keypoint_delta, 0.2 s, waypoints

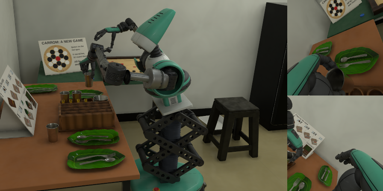R -241 459 2118, -44 88 -17, -82 -47 -33, 96, tips 15 -12 123, 21 106 124, 4 106 125, -13 107 122, -28 104 102. L -311 620 1912, -1 100 1, 67 2 -74, 49, tips 15 -14 124, 24 -77 125, 6 -78 125, -10 -43 56, -22 -42 50. Base. Camera 816, 2 36 93, 100 -4 0

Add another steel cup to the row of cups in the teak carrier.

R499502505499499498499499498t500500500i500500500 L498500504492500510511502489t502478497i499511498m500511497r500501500l501501501 B497511512
